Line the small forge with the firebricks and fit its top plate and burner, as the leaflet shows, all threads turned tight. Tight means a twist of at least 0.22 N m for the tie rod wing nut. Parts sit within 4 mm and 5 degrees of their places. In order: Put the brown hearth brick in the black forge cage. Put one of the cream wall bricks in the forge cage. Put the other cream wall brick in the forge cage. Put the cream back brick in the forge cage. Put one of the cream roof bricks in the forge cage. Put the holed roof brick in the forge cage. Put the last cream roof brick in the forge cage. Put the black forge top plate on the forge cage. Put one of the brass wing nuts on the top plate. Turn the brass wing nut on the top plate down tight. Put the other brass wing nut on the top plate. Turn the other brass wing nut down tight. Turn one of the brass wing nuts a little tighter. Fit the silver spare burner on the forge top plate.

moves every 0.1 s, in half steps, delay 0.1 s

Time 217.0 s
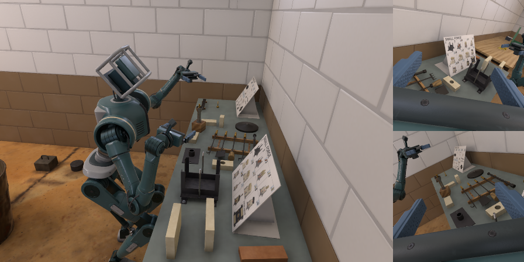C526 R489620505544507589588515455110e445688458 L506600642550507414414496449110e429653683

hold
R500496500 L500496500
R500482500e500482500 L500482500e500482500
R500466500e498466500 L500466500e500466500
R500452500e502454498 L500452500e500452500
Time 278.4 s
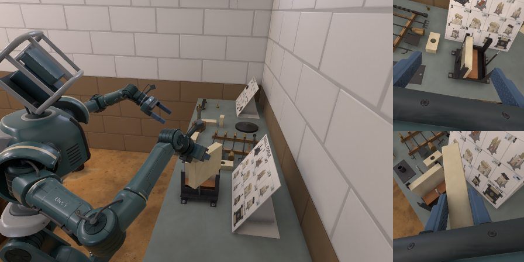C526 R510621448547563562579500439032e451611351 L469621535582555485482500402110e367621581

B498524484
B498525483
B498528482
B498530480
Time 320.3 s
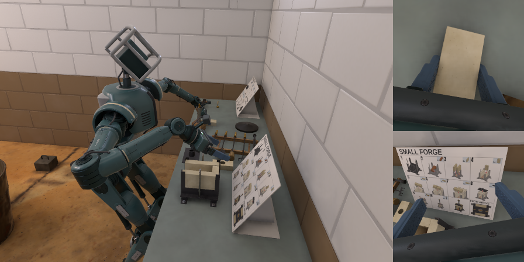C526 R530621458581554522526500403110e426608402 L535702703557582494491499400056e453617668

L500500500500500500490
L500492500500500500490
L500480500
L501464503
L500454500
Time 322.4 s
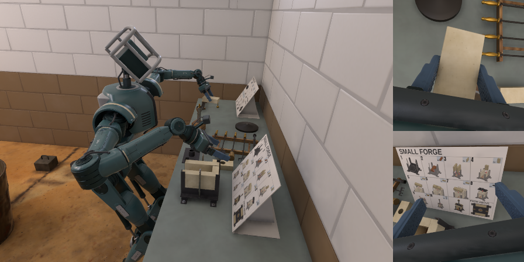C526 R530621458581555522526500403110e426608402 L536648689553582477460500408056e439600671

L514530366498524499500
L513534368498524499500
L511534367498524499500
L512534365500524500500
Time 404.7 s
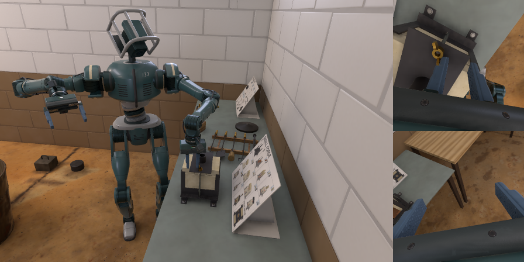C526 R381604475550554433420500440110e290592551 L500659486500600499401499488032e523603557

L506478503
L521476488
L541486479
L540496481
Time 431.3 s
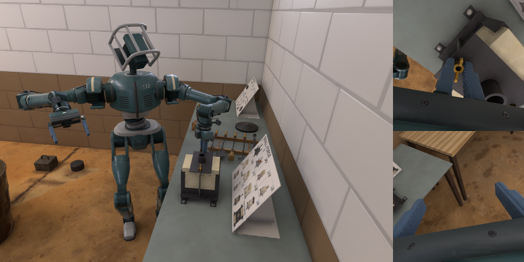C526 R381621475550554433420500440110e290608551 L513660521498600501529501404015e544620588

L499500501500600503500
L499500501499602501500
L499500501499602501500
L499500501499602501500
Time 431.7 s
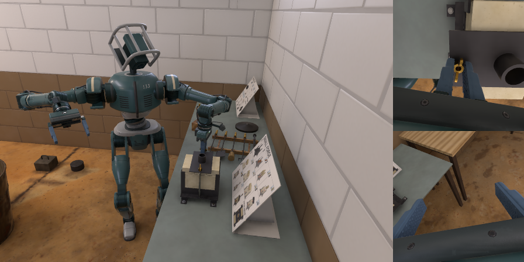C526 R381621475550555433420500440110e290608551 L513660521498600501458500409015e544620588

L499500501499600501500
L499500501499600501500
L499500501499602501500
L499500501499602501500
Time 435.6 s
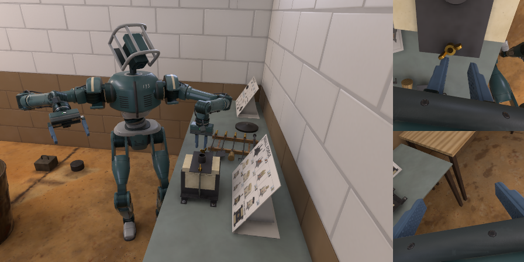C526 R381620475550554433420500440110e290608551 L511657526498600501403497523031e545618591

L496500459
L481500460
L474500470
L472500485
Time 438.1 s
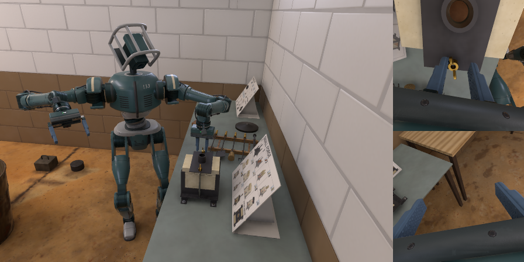C526 R381621475550555433420500440110e291608551 L511658519498600502403498523032e542619585

L472500500
L474500514
L480500528
L492500538
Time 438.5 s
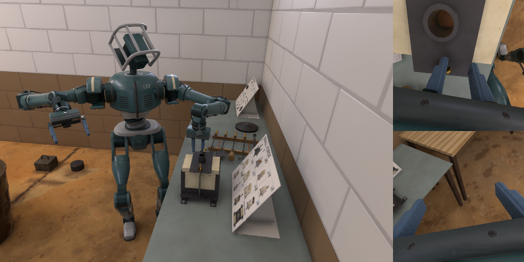C526 R381621475550555433420500440110e291608551 L505658518498600501403498523033e541620582

L504500541
L514500540
L525500531
L529502516
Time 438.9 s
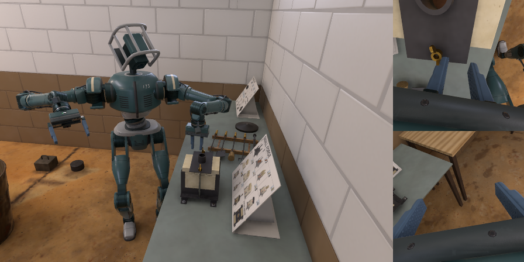C526 R381621475550554433420500440110e290608551 L505658525498600501403498523032e544620588

L528502500
L526502486
L519502473
L508502465
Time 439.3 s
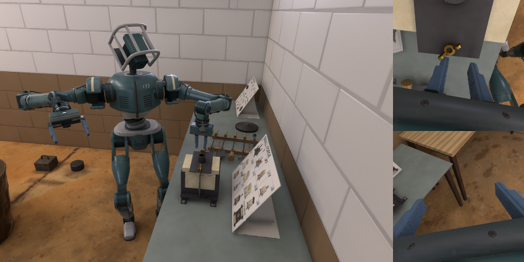C526 R381621475550554433420500440110e290608551 L511658526498600501403497523031e545619591

L496502459
L484500460
L475500468
L472500485
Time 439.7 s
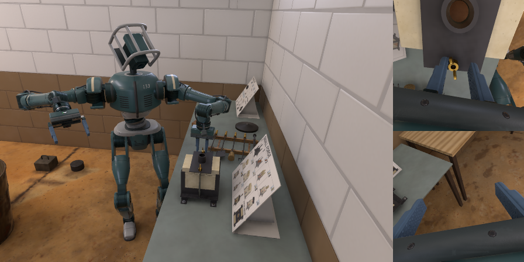C526 R381621475550555433420500440110e291608551 L511658519498600502403498523032e542620585

L473500501
L476500515
L480500528
L492500538
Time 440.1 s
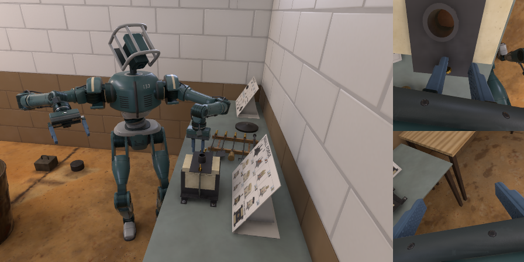C526 R381621475550555433420500440110e291608551 L506658518498600501403498523033e541621582

L504500541
L515500538
L522498531
L515488516
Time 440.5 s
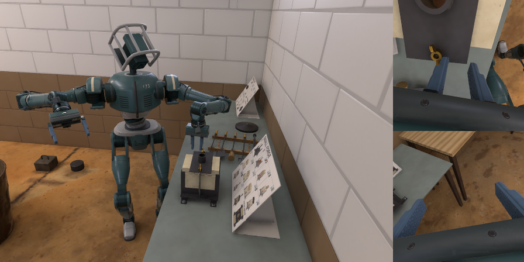C526 R381621475550554433420500440110e290608551 L506658526498600501403498523032e544620588

L506478500e503486500
L516480479
L532488467
L532496469
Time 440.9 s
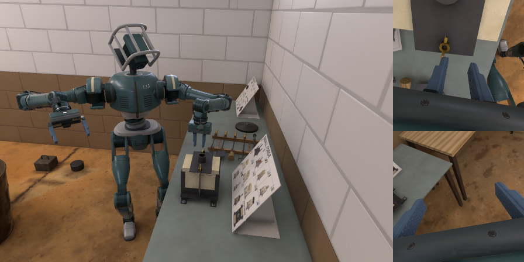C526 R381621475550554433420500440110e291608551 L509655526498600501403498523032e544618590

L519500479
L507500490
hold
L501500499
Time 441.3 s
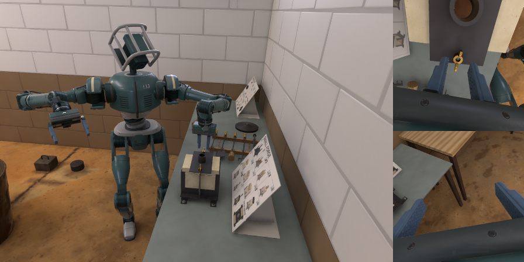C526 R381621475550554433420500440110e291608551 L513655521498600501403498523032e544618587

hold
L500502500500500500482
L499508499500504500500
L500514497500508500500
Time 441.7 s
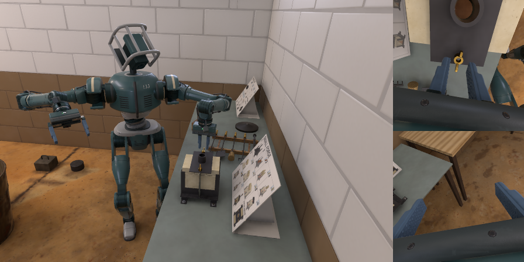C526 R381621475550554433420500440110e291608551 L513655521498600501403498523023e544618587

L500518497
L500516500
hold
L500502500
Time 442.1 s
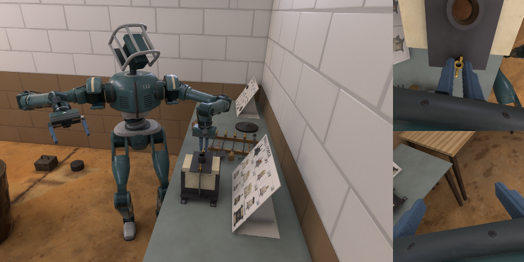C526 R381621475550554433420500440110e291608551 L513658521498600501404498526014e544619587

hold
L500500500500500500486
hold
hold
hold
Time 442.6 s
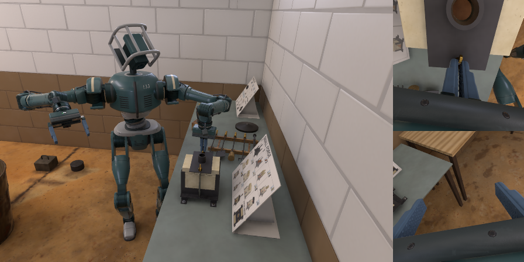C526 R381621475550554433420500440110e291608551 L513658521498600501404498526004e544619587

hold
hold
L501500499500532500500
L501500499499562501500
L501500499499576501500
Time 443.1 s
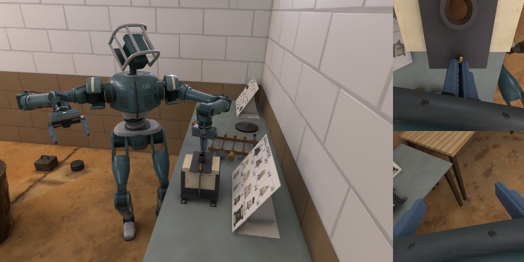C526 R381621475550554433420500440110e291608551 L513658521498600502409497541003e544619587

L501500499499576501500
L501500499497576500500
L501500499497576500500
L501500499499578501500
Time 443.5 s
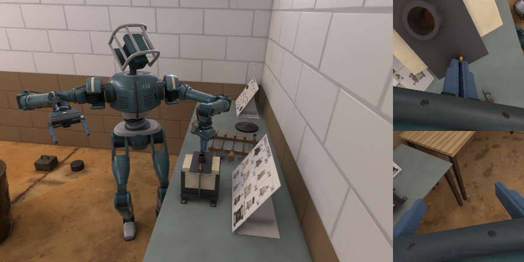C526 R381621475550554433420500440110e291608551 L513658521498600502443498582003e544619587

L501500499499578501500
L501500499497578503500
L501500499497578503500
L503500497499576501500
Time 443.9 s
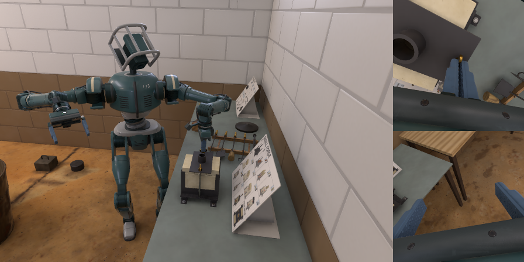C526 R381621475550554433420500440110e291608551 L513658521498600501496498600003e544619587

L503500497499576501500
L503502497497578500500
L503502497497578500500
L503502497499578501500
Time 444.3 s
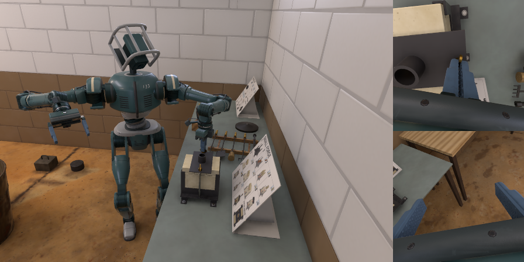C526 R381620475550554433420500440110e291608551 L513658521498600501550500587003e544618588

L503502497499574501500
L503502497497558500500
L501502496497538500500
L501502496499528499500
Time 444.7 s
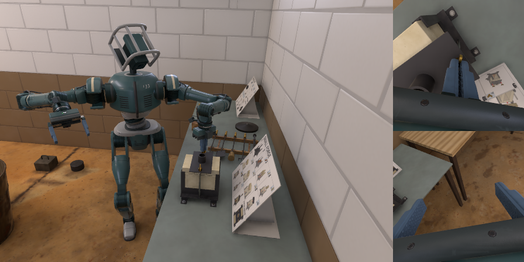C526 R381621475550554433420500440110e291608551 L513658521498600502583501556003e544618588

L501502496499528499500
L501502496497528500500
L501502496499526501500
L501502496499526501500
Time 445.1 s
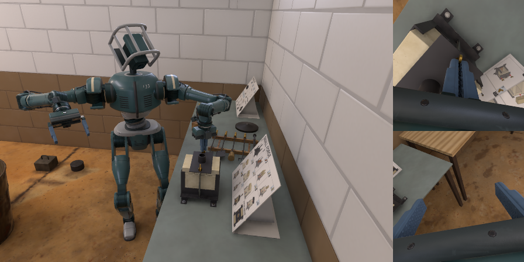C526 R381620475550554433420500440110e291608551 L513658521498600502592501539003e544618588

L501502496497528500500
L501502496497528500500
L501502496497528500500e501492501
L501502496497528500500
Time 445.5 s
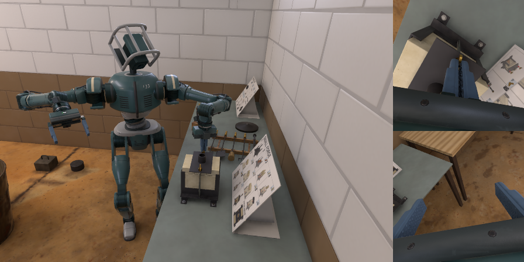C526 R381620475550554433420500440110e291608551 L513658521498600502598502522003e544618588

L501502496497528500500
L501502496497528500500
L501502496497528500500
L501502496497528500500
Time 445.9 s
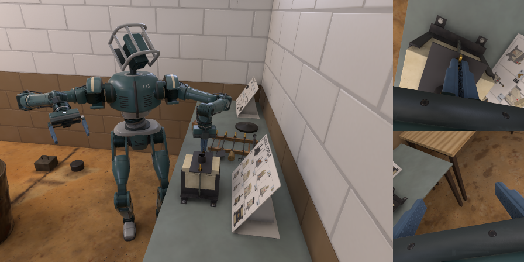C526 R381621475550554433420500440110e291608551 L513658521498600502600502503004e544617588

L500500500500492500500
hold
hold
hold
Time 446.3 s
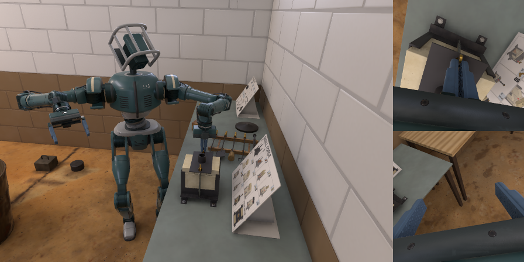C526 R381621475550554433420500440110e291608551 L513658521498600502600502504003e544617588

hold
L500500500500528500500
L500500500499552501500
L500500500499542501500
L500500500500518500500
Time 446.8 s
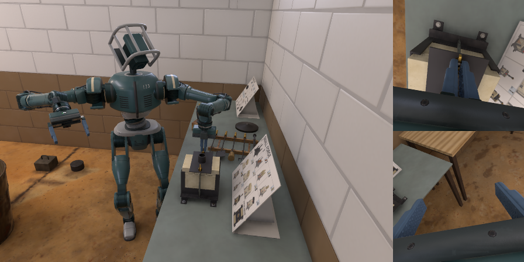C526 R381621475550554433420500440110e291608551 L513658521498600502599503483005e544617588

hold
hold
L500500500500504500510
L500500500500504500507
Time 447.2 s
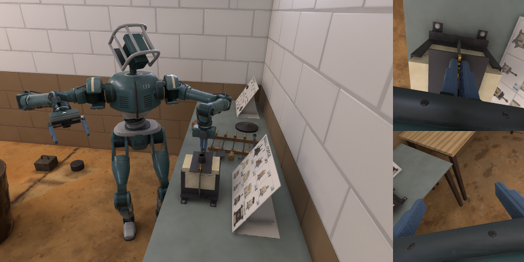C526 R381621475550554433420500440110e291608551 L513658521498600502598502480005e544617588

hold
hold
L500494500500500500512
L500484500
L500476494500484500500
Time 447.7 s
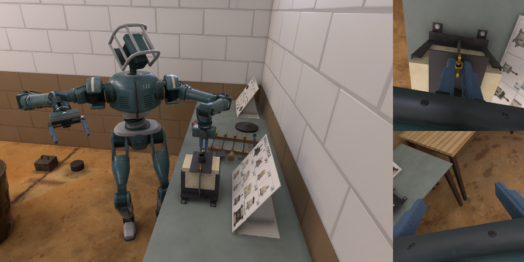C526 R381621475550554433420500440110e291608551 L513658521498600502598502479013e544617588

L499476487501458501500
L496474479503432500500
L495470474501412499500
L495474469500400497500e491476473
